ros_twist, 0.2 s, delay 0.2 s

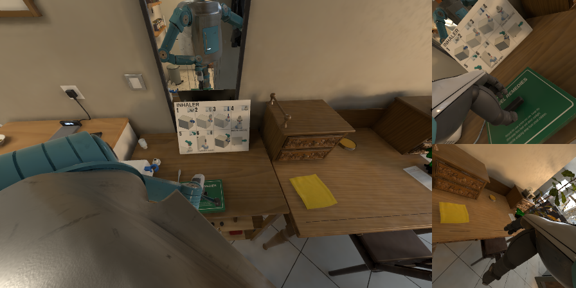R 451 -371 344, 0 0 -100, 100 0 0, 96, tips 15 -12 123, 21 106 124, 4 106 125. L 255 291 68, 0 0 -100, -72 -70 0, 45, tips 15 -17 125, 21 -77 125, 4 -77 126. Base. Head 42 48. Camera 91 53 688, 50 45 -74, 67 -74 0

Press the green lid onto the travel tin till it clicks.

right_twist: {linear: {x: 0.000, y: 0.000, z: 0.000}, angular: {x: 0.00, y: 0.00, z: 0.00}}
right_gripper: {position: 0.096}
right_thumb: {thumb_x: 0.000, thumb_y: 0.000, thumb_z: 0.000}
right_index: {index_x: 0.000, index_y: 0.000, index_z: 0.000}
right_middle: {middle_x: 0.000, middle_y: 0.000, middle_z: 0.000}
left_twist: {linear: {x: 0.053, y: -0.108, z: 0.150}, angular: {x: 0.00, y: 0.00, z: 0.00}}
left_gripper: {position: 0.045}
left_thumb: {thumb_x: 0.000, thumb_y: 0.000, thumb_z: 0.000}
left_index: {index_x: 0.000, index_y: 0.000, index_z: 0.000}
left_middle: {middle_x: 0.000, middle_y: 0.000, middle_z: 0.000}
cmd_vel: {linear: {x: 0.000, y: 0.000}, angular: {z: 0.00}}
head: {pan: 0.00, tilt: 0.00}
